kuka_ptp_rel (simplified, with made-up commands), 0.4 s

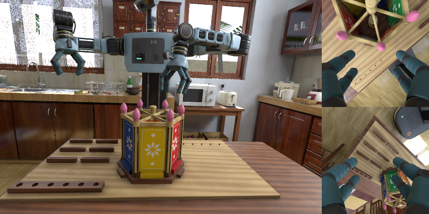R joints 84 69 -73 115 -86 91 81, 445 -257 342, 9 14 -99, -82 57 0, 60, tips 19 -38 131, 19 38 131, -19 38 131, -19 -38 131. L joints 83 64 -82 125 -98 83 -59, 427 195 289, 17 -10 -98, -50 -87 1, 70, tips 19 43 131, 19 -43 131, -19 -42 131, -19 42 131. Torso joints 819. Base. Camera 1070 273 347, -96 -18 -20, -20 98 4

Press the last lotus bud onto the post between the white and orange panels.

R: PTP_REL {A1 -0.04, A2 -0.10, A3 -0.04, A4 -0.24, A5 -0.03, A6 -0.02, A7 -0.14}
R: GRIP(60.8)
L: PTP_REL {A1 -3.50, A2 16.76, A3 2.28, A4 3.33, A5 6.52, A6 -17.64, A7 -21.58}
L: GRIP(69.9)
